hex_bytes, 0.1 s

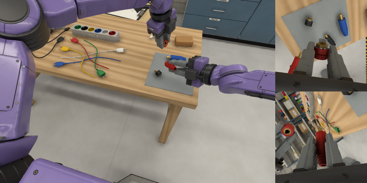R 137 416 420, -68 36 64, 6 90 -44, 20. L 100 367 503, 21 95 22, 69 -30 66, 27. Camera 577, 0 81 58, 100 0 0

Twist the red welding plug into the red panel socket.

80C7AD79588B754935FF1800800800800800800FFF
